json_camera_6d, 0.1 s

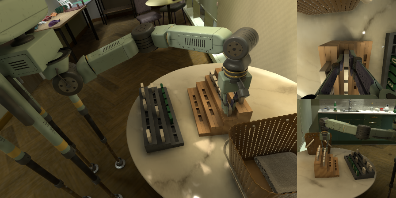R 300 28 601, 20 73 66, -98 14 14, 15. Base. Camera 1346, -19 -73 -65
{"arm": {"position": [0.300, 0.028, 0.601], "rotation": [-0.015, 0.671, -0.742, -0.980, 0.137, 0.143], "gripper": 0.015}, "base": [0.000, 0.000, 0.000]}

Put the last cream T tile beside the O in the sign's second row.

{"arm": {"position": [0.300, 0.028, 0.601], "rotation": [-0.015, 0.672, -0.741, -0.980, 0.136, 0.144], "gripper": 0.026}, "base": [0.000, 0.000, 0.000]}
